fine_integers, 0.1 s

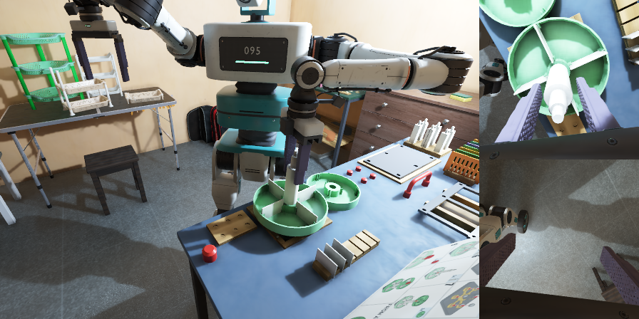R 183 -487 341, 0 0 -100, 0 -100 0, 128. L 361 154 154, 0 0 -100, 89 46 0, 52. Base. Camera 927 127 517, -85 -18 -50, -21 98 0
18263,-48714,34132,31402,17,2,12800,36064,15414,15376,16320,26842,-17,5249,0,0,0

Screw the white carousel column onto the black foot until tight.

18269,-48712,34130,31401,17,1,12800,36078,15405,15383,16478,26743,-37,5426,0,-1,-1
